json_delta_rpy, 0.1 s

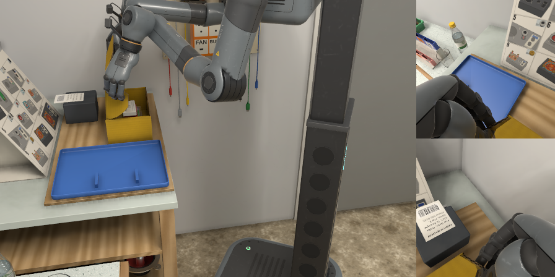R 646 -73 1002, -14 41 -90, 83 -44 -33, 2, tips 17 37 123, 24 54 124, 6 57 124, -13 57 121. L 504 163 999, 30 -32 -90, 1 -94 34, 1, tips 17 -39 122, 24 -54 123, 6 -58 124, -14 -60 121. Base. Camera -192 1213 1490, 31 -82 -47, -94 -35 -1

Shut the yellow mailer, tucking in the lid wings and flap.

{"right": {"position": {"x": -3.1, "y": 1.2, "z": -0.9}, "rotation": {"roll": 1.5, "pitch": 3.5, "yaw": -3.5}, "grip": 0.00}, "left": {"position": {"x": -0.8, "y": -4.2, "z": -0.9}, "rotation": {"roll": -3.4, "pitch": 0.5, "yaw": 3.6}, "grip": 0.00, "thumb": {"thumb_x": -0.8, "thumb_y": -1.0, "thumb_z": -0.5}}}
